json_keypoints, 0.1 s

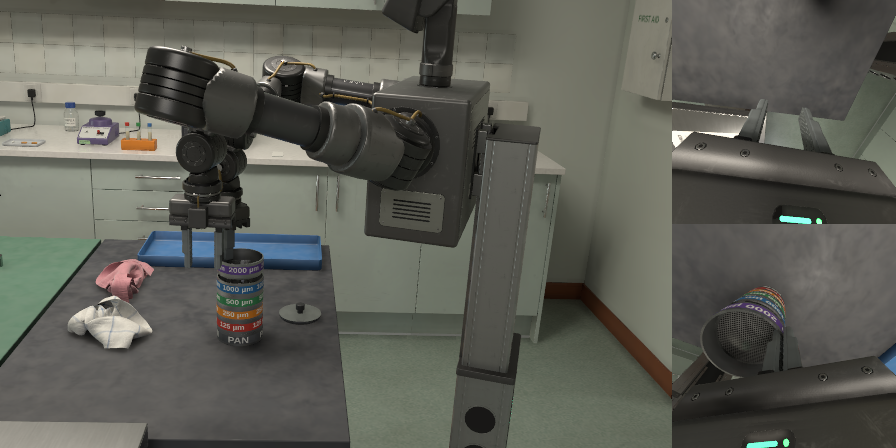R 481 35 186, 0 0 -100, 87 -50 0, 2. L 403 300 272, 0 0 -100, -97 -25 0, 44. Base. Camera -168 1400 743, 27 -92 -30, -96 -29 5
{"right": {"points": [480.8, 35.1, 305.9, 471.2, 40.5, 185.9, 490.2, 29.6, 185.9]}, "left": {"points": [402.5, 300.2, 391.9, 371.8, 292.1, 271.9, 433.3, 308.2, 272.0]}, "base": [0.0, 0.0, 0.000]}

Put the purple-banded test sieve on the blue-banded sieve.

{"right": {"points": [480.0, 34.7, 294.0, 471.0, 39.9, 174.1, 488.7, 29.8, 174.0]}, "left": {"points": [402.3, 300.1, 392.0, 371.7, 292.0, 272.0, 433.1, 308.1, 272.0]}, "base": [0.2, 0.0, 0.000]}
